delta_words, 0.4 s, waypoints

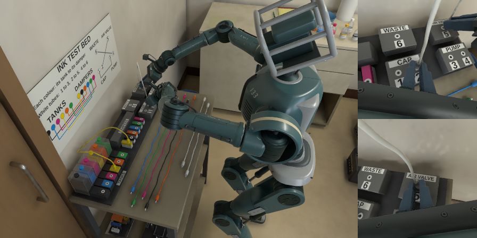R -223 917 1178, -71 70 -7, -10 0 99, 10. L -172 916 1036, -50 72 48, 70 0 72, 10. Base. Camera 986, -2 71 71, 100 3 0

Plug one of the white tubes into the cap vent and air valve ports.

R down 13 tipaway 0 close 10 L down 14 close 10 B500500500
